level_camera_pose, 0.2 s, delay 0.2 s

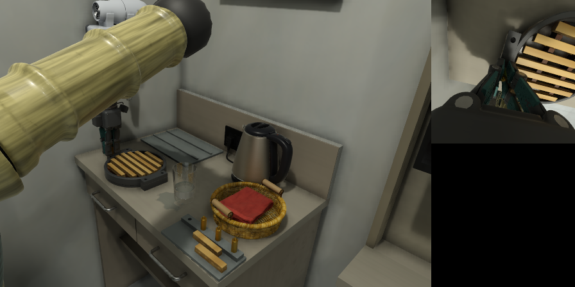R -332 474 954, 0 100 0, 69 0 -72, 7. Base. Camera 528, 2 42 91, 100 -5 0
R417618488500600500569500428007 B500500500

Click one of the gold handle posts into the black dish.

R417618488500600500569500428022
